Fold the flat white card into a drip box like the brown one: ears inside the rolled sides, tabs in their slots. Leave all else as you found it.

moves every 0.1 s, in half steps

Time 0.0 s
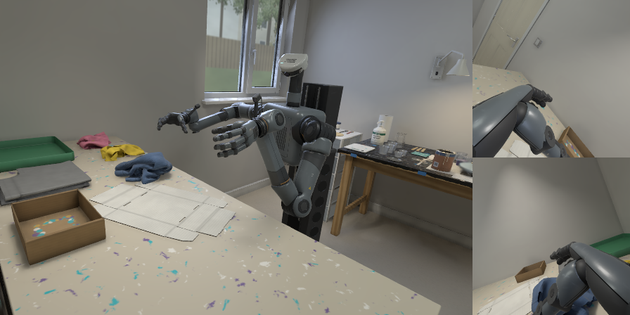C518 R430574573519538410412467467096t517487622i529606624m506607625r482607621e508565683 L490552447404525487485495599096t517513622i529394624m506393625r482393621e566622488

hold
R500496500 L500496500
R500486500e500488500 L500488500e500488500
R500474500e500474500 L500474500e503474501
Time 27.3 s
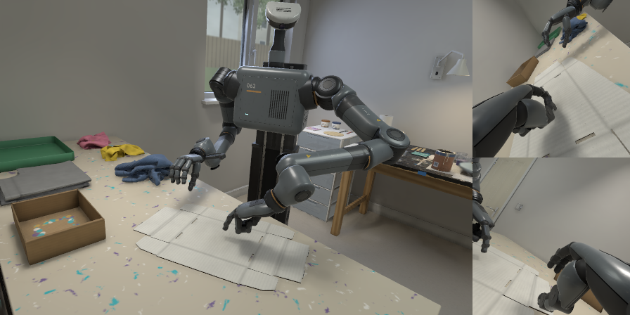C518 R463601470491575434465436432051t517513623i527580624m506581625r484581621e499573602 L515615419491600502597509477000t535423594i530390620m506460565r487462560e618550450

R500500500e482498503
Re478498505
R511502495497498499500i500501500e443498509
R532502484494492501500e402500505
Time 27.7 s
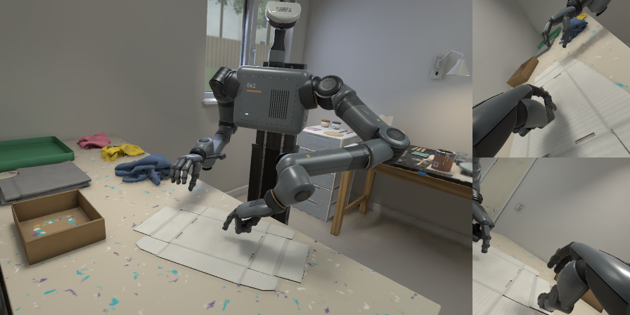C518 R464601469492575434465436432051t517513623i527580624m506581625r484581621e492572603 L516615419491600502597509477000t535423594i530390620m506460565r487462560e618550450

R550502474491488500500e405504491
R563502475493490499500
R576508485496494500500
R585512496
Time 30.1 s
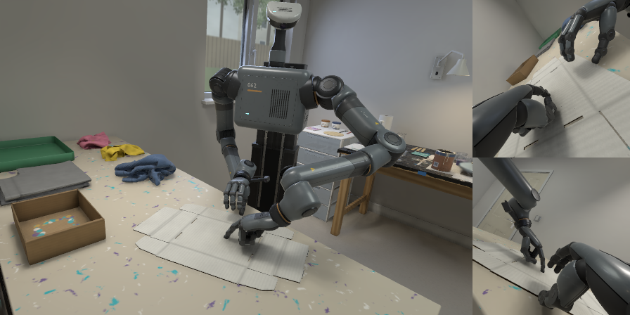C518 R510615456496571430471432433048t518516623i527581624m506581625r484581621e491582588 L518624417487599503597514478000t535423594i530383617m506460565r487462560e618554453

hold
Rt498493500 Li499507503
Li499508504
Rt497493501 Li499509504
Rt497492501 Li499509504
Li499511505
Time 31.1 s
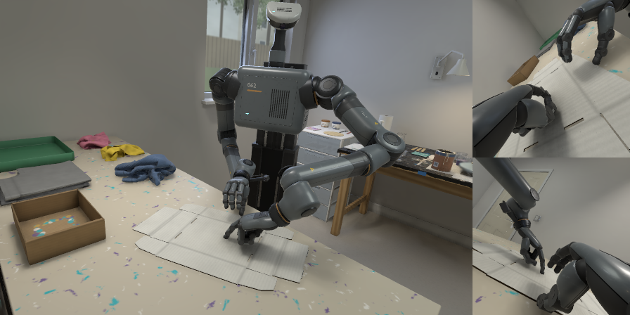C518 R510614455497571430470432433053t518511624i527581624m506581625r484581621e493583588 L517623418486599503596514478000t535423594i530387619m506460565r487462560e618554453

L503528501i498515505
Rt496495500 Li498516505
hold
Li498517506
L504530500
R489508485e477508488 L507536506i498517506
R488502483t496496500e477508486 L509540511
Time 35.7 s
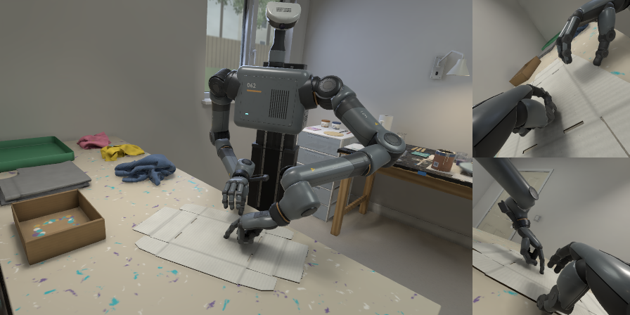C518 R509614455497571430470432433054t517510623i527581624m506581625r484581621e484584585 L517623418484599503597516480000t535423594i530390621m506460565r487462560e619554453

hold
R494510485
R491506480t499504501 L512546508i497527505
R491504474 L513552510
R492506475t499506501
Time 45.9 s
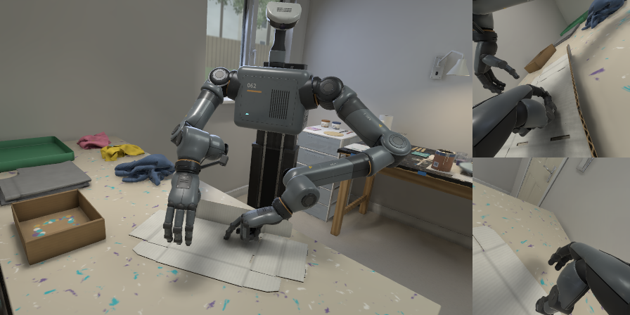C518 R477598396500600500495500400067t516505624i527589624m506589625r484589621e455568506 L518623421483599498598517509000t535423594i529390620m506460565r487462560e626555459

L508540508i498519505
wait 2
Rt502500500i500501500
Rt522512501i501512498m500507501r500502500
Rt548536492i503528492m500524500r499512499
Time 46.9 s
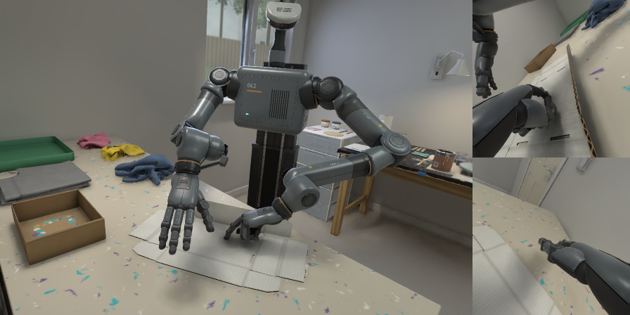C518 R477599396500600499495499400035t571592580i533637603m506649606r479635606e455569506 L518623421483599498598517509000t535423594i530390620m506460565r487462560e626555459

Rt486517490i501506494m500504495r499512490 Li498520506
Ri499493504m500495504r500504495
Rt500500501i497469512m500474514r501489506
Rt503496503i495450508m500453512r504463514 Li498519505
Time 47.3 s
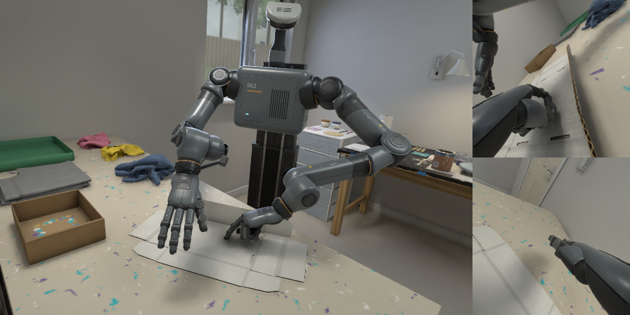C518 R477599396500600499495499400010t563600576i531618611m506634614r479633606e455569506 L518623421483599498598517509000t535423594i529390621m506460565r487462560e626555459

Rt502496503i496457499m500448503r504452508 Li498518505
Rt502497503i498473492m500461494r504455497
Rt502499501r502474494 Li498517505
Rt502499501 Li498518504
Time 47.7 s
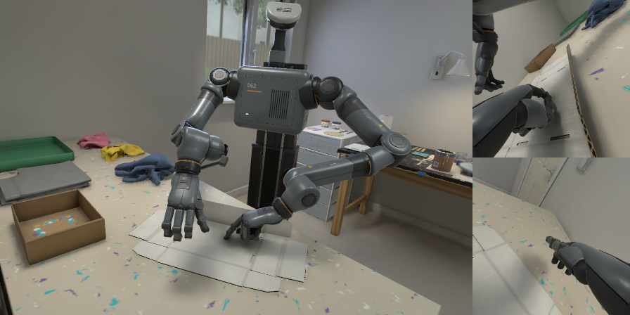C518 R477599396500600499495499400000t566597579i527582605m506586612r484582608e455569506 L518623421483599498598517509000t535423594i530390621m506460565r487462560e626555459

Rm500498499r500496497
R501514493t502498501
R511542484502496499500
R519566479502494499500
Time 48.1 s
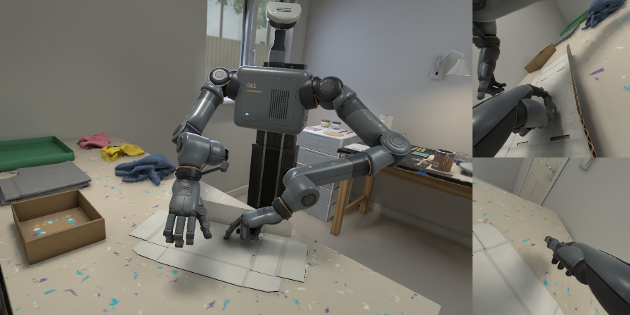C518 R478604395500600500496500400000t568595580i527581605m506585611r484579605e457569505 L518623421483599498598517509000t535423594i530390621m506460565r487462560e626555459

R523576477500494500500t499500500
R521574478500494500500
R516568482499494498500e516498491
R510558489e501494493
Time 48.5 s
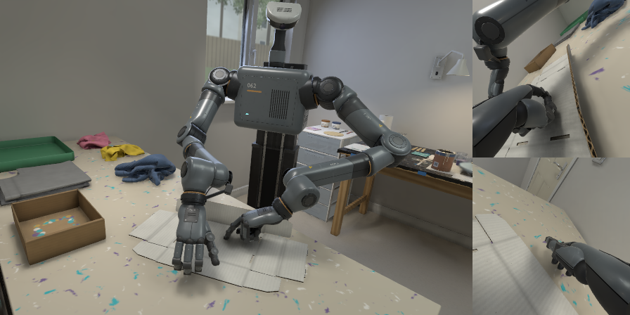C518 R483617391500600500500500400000t567595580i527581605m506585611r484579605e462569502 L518623421483599498598517509000t535423594i530390620m506460565r487462560e626555459

R503550497e495494498
R501538502
R501526508
R503524518
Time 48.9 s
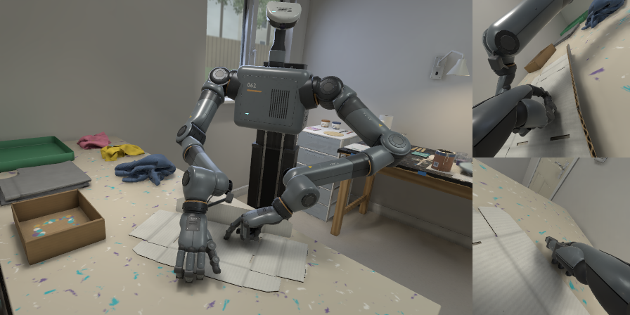C518 R484623392500600498501498400000t567595580i527581605m506586609r484579605e461569503 L518623422483599498598517509000t535423594i530390620m506460565r487462560e626555459

R504522524m500499502 Li498519505
R502522525m500498503e501522523
R502520525
R502520525m500497504
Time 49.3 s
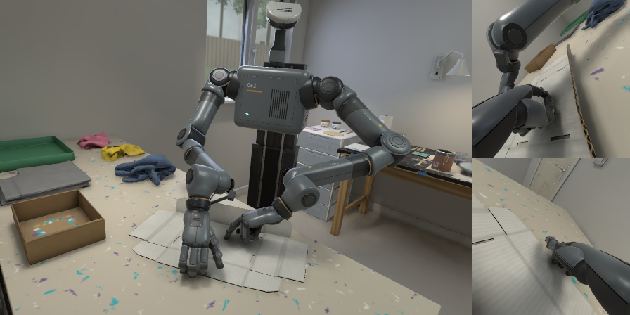C518 R485623396500600497501497400000t567595580i527581605m506590610r484579605e460572507 L518623422483599498598517509000t535423594i530390620m506460565r487462560e626555459

Rm500495503
Rm500491503 L508540508503502481500
R501524508m500488502
Rm500487502
Rm500486501
Rm500484501
R502524510m500483500 L506540504503500481500i498520505
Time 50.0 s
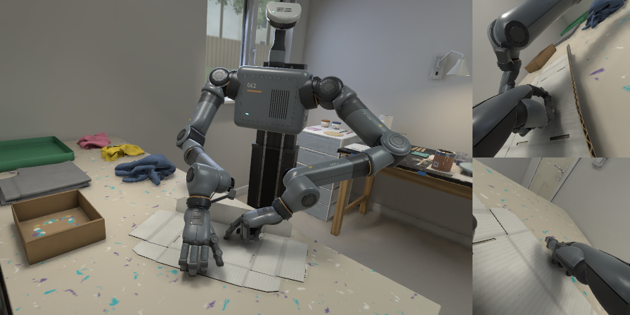C518 R485623397500600496500496400000t567595580i527581605m506591612r484579605e460573509 L518624422483599498598517510000t535423594i530390620m506460565r487462560e626555460

R503518512m500482500 L503544501503494481500
R504512514m500481499 L503546497503490481500
R504508514508498499500m500479497 L504546494
R503506512m500477495 L504546494
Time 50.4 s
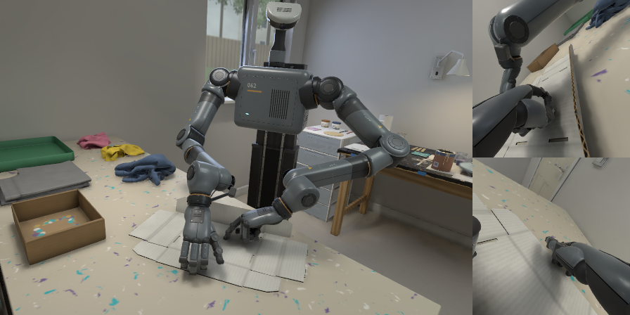C518 R485622398499600497500497400000t567595580i527581605m506595614r484579605e460573509 L518624422481598498597519513000t535423594i529391621m506460565r487462560e627557461

Rm500474494 L506546493503496477500
R504508509m500472492 L507546495
R504508509m500471491 Li498517505
Rm500470490
Rm500469489 L507546495
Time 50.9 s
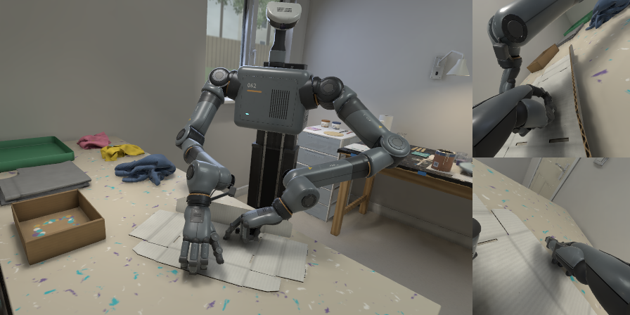C518 R485621398499600499500499400000t567595580i527581605m506595614r484579605e459573509 L517624422481598498597519513000t535423594i529392621m506460565r487462560e627557461

R504508509m500468488 Li499516505
R504502509m500468487 L507544497
R503498512m500467486 L508542499i499515504
R505496511m500469487 L507542497
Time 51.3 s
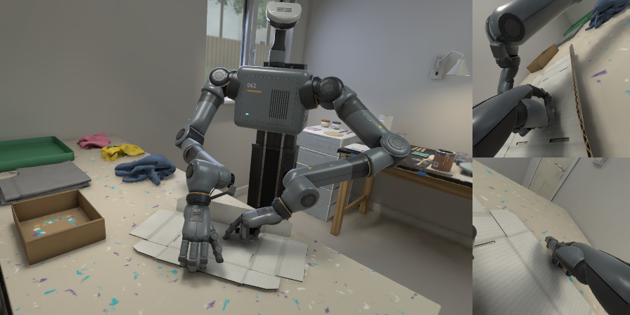C518 R485620397499600499500499400000t567595580i527581605m506591613r484579605e459573509 L517624422481598498597519512000t535423594i529391622m506460565r487462560e627557461

R507496510 Li499516504
R508496509 L510544493i499515504
R507498512 Li499514504
R507498512
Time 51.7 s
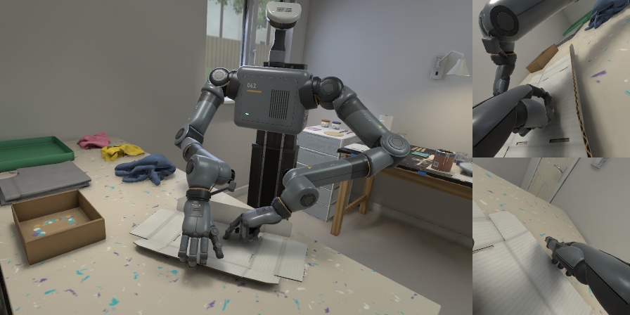C518 R485617397499600498500498400000t567595580i527581605m506586611r484579605e458572508 L517624422481598498598519512000t535423594i529391621m506460565r487462560e627557461

R506504513 Li499514503
Li499514503
R503518512
Rm500480494
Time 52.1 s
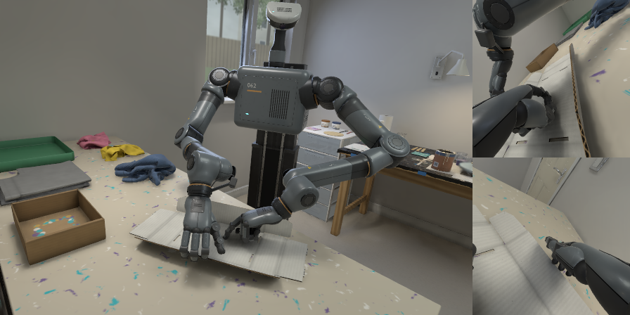C518 R485614397500600498501498400000t567595580i527580603m506579608r484579605e458572508 L518624422482598498598518512000t535423594i530390620m506460565r487462560e627557461

Rm500483494
Ri500501502m500484495
R501518513m500485496
R500512520i500501503m500486497 Li499516505
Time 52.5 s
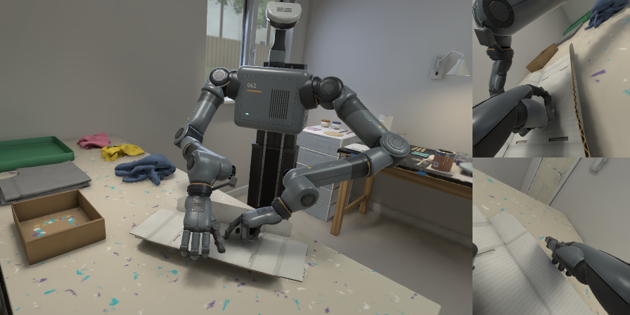C518 R486614398500600497501497400000t567595580i527581604m506579608r484579605e458572508 L518624422482598498598518512000t535423594i530389620m506460565r487462560e627557461

R500506524m500487498
R500506524i500501502m500487498
R498506525m500488498 L506540493
R497506523m500489498
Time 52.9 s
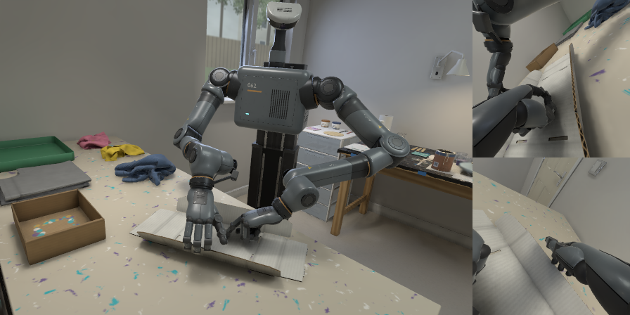C518 R487610402500600497502497400000t567595580i527581605m506580610r484579605e456573511 L518624422482598498598518513000t535423594i530389620m506460565r487462560e627557461

R492510506 Li498518506
R484512472m500490498
R475522448i500501500m500492499
R475534437m500495499
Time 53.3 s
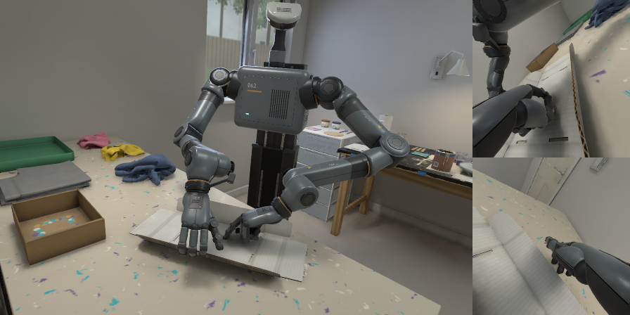C518 R484612396500600500501500400000t567595580i527581606m506573609r484579605e457571507 L518624422482598498598518513000t535423594i530390621m506460565r487462560e626557461

R484546448i500500499m500502500 L507542497
R492560471m500510502 L511540504
R499554492m500511502 L512538508i499516504
R501528506m500509501 L509538507i498517505
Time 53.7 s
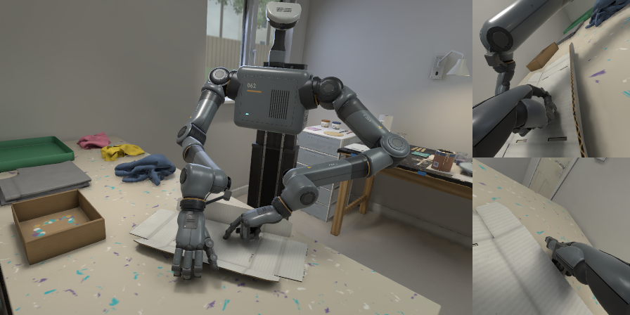C518 R482622392500600500501500400000t567595580i527581605m506582611r484579605e462569503 L518624423483599498598517514000t535423594i530388620m506460565r487462560e627557461

R505508522
R510500537
R510490544 Li498518505
R505474537 Li498520505
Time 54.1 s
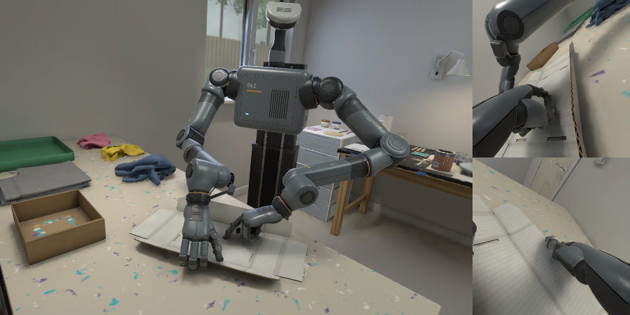C518 R485620400500600499501499400000t567595580i527583605m506585611r484579605e459573510 L518624423483599498597517515000t535423594i530388620m506460565r487462560e627557462

R496466532e473506527
R483468536i500497499
R472474541i500496499 Li498520505
R470478546i499494498 Li498521505
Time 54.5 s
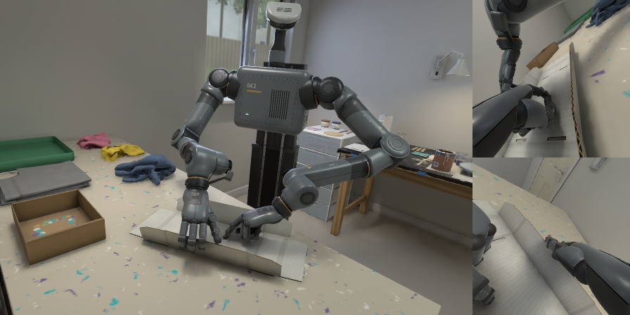C518 R482613408500600500501500400000t567595580i528585606m506585611r484579605e453575516 L518624423483599498597517515000t535423594i530388620m506460565r487462560e627558462

R469488550i499493498 L506536504
R468496553i499492498 Li498522506
R474506551
R480518545i499493498 Li498522506
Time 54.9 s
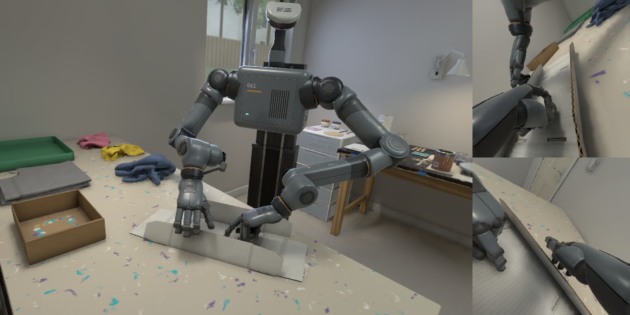C518 R477612420500600499501499400000t567595580i527582604m506585611r484579605e448577527 L518624423483599498597517515000t535423594i530389620m506460565r487462560e627558462

R489526540
R498532531
R505536526 L511538504i498522506
R508544529i499495500 Li498522506
